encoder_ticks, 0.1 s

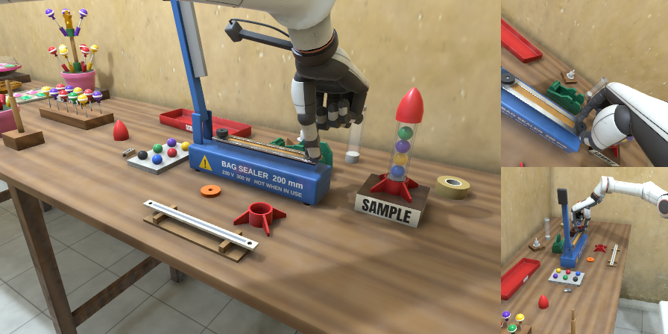R joints 43 28 68 9 68 -68, 641 -405 106, 0 0 -100, 100 -5 0, 3, tips 8 47 177, 33 81 178, 9 63 100, -14 57 90, -30 58 80. Torso joints 262. Base. Camera 59 -600 344, 79 45 -42, 49 -87 0
2539,2363,2820,2150,2817,1271,3,8,47,177,33,81,178,9,63,100,-14,57,90,-30,58,80,262,0,0,2048

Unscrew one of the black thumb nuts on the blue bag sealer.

2539,2364,2819,2149,2817,1270,0,9,60,175,34,70,175,9,63,100,-14,57,90,-30,58,80,262,0,0,2048
